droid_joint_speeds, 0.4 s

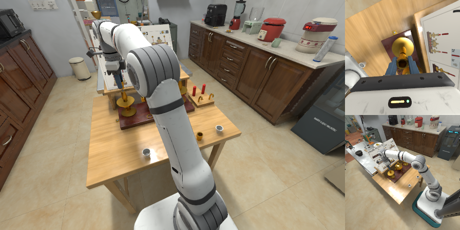R joints -12 28 65 0 87 -61, 638 123 212, -1 0 -100, 96 -30 -1, 29. Torso joints 273. Base. Head -23 43. Camera 0 118 550, 67 -29 -68, -39 -92 0

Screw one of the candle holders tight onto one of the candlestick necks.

[0.00, 0.00, 0.05, 0.00, -0.05, 0.00, 1.00, 0.000, 0.000, 0.000, 0.000, 0.00, 0.00]
